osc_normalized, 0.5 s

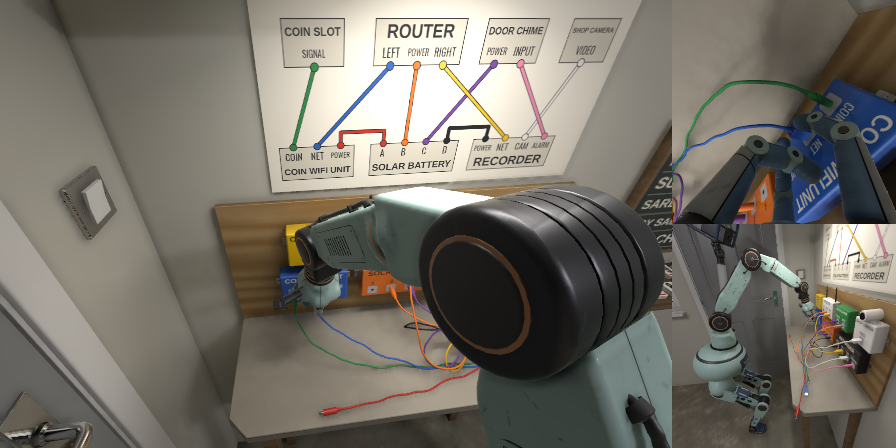R 548 180 877, 30 5 -95, 96 -2 29, 30, tips 0 28 102, 19 10 146, -18 9 146. Base. Head -8 34. Camera 69 198 1428, 82 -11 -56, -13 -99 0

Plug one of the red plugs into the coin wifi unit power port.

[-0.057, 0.001, 0.100, 0.000, 0.000, 0.014, 0.60, 0.000, 0.000, 0.000, 0.000, 0.000, 0.000, 0.000, 0.000, 0.000, 0.000, 0.000, 0.000, 0.000, 0.000]
